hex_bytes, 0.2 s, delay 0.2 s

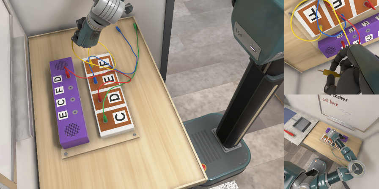R -228 599 693, -73 30 62, -1 90 -44, 1, tips 18 35 106, 20 56 108, 7 45 62, -10 42 56, -22 41 51. Base. Camera 824, 0 82 58, 100 1 0

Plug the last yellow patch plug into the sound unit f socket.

7338C07A376E7CAA5EFF0800800800800800800800800800800800800800800800800800800
